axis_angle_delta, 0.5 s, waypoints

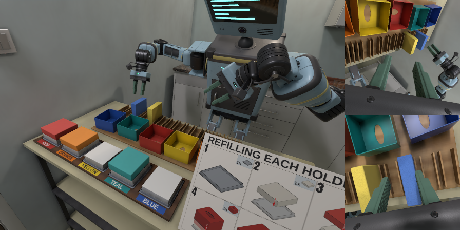R 356 -492 976, 35 6 -94, 1 -100 -6, 43. L 528 -29 1126, -22 -70 -68, 0 -70 72, 38. Base. Camera 1068 85 1339, -79 -38 -49, -46 88 5

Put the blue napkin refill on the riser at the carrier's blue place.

right position: -0.7 -0.4 -0.8; rotation: -0.99 0.14 0.03 3.8; gripper: 4.2
left position: 0.0 0.0 0.0; rotation: 0.31 0.18 0.94 0.3
base: 0.0 0.0 0.0
